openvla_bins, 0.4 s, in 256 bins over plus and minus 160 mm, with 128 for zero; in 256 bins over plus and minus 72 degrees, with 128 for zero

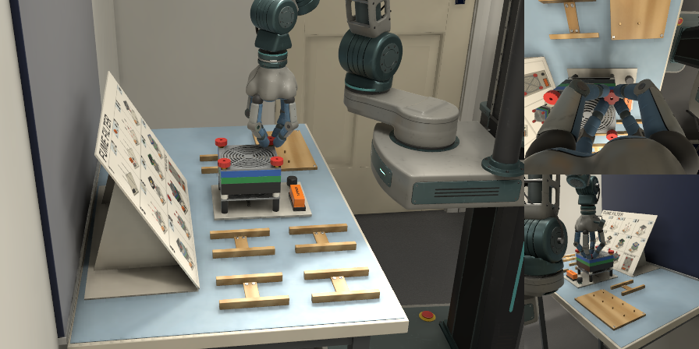R 18 -80 1466, -2 90 44, 78 29 -56, 18, tips 0 -18 157, 18 0 157, 0 19 158, -19 0 157. Base. Camera 696, 1 -90 -44

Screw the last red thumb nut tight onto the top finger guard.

128 128 128 126 210 168 5 128 128 128 128 128 128 128 128 128 128 128 128 128 128 128
